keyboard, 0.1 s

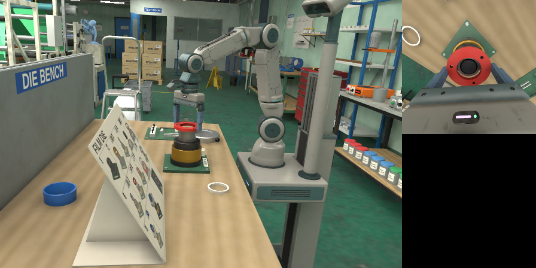R -31 311 1186, 0 100 1, -77 -1 63, 102. Base. Camera 471, 2 28 96, 100 -6 0

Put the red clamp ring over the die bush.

> f6 x10
